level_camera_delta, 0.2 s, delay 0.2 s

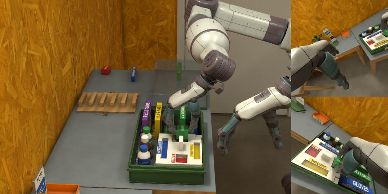R 108 794 1375, 1 100 0, -100 1 9, 35, tips 21 30 153, 30 85 154, 5 86 154. L 257 640 1019, 0 100 0, 100 0 5, 119, tips 21 14 152, 30 -130 154, 6 -130 154. Base. Camera 913, -1 44 90, 100 2 0

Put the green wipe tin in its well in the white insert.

R500512500501499500485t501516496i500490497m500494498 L500500500 B500500500
